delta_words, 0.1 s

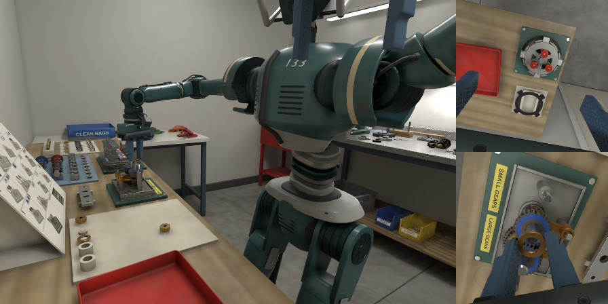R -324 242 929, 0 100 0, -48 0 -88, 29. L 126 -54 325, 0 100 0, 51 0 -86, 110. Base. Camera 379, 1 23 97, 100 -3 0

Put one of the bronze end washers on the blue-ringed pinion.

R left 1 down 2 close 27 L right 0 B500500500
